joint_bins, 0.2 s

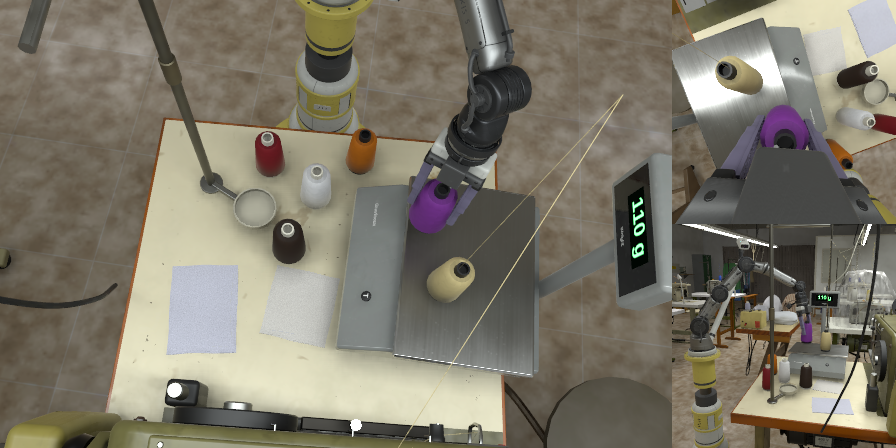R joints -29 34 1 83 -14 54 59, 496 219 210, 24 -10 -97, -38 -93 0, 56. Camera 848 73 1013, -35 0 -94, -14 99 5

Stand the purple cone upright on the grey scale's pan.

124 137 131 122 125 123 136 147
